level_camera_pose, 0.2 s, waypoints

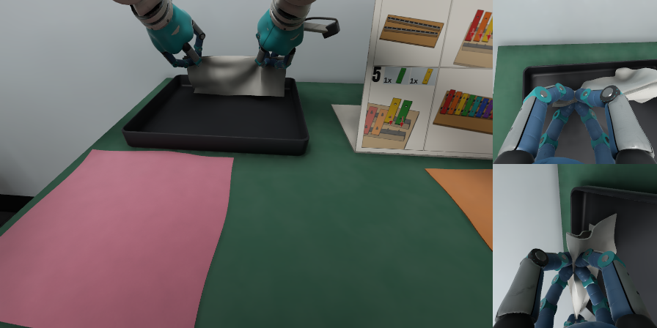R 53 127 513, -11 70 71, -74 42 -53, 6, tips 0 -11 120, 8 0 119, 0 9 120, -10 0 120. L -118 128 522, 24 70 67, 73 -58 35, 4, tips 0 10 120, 10 0 121, 0 -8 120, -7 0 120. Base. Head 4 40. Camera 226, 0 64 76, 100 0 0
R513532378489570571426542447006t500500500i500500500m500500500r500500500 L471532381524570567573442535004t500500500i500500500m500500500r500500500 B500500500 E500500

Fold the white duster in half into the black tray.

R513534375489571570426541447000t500513492i480500487m500480487r520500486 L470535377524571566573442536000t500486491i477500484m500521485r519500486 E500501
